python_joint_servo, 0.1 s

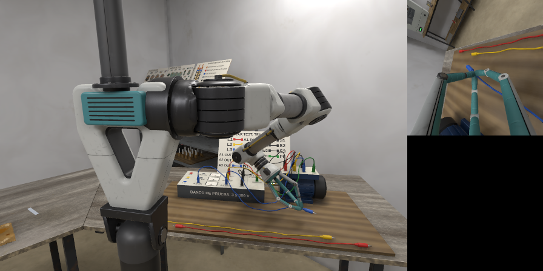R joints 89 39 -127 96 82 -103 -2, 460 -432 984, -37 -68 -63, 29 56 -78, 0, tips 0 -5 198, 5 1 201, -5 1 200. Torso joints 524. Base. Camera -462 -307 1461, 94 26 -21, 26 -97 -3
arm.servo_j([1.553, 0.673, -2.222, 1.675, 1.440, -1.805, -0.032])
arm.gripper.move(0.000)
arm.move_thumb(0.000, -0.005, 0.198)
arm.move_index(0.005, 0.001, 0.201)
arm.move_middle(-0.005, 0.001, 0.200)
torso.move(0.524)
base.move(0.000, 0.000, 0.000)

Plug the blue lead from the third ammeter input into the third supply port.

arm.servo_j([1.578, 0.681, -2.203, 1.699, 1.458, -1.821, -0.005])
arm.gripper.move(0.036)
arm.move_thumb(0.000, 0.015, 0.189)
arm.move_index(-0.026, -0.015, 0.184)
arm.move_middle(0.026, -0.015, 0.183)
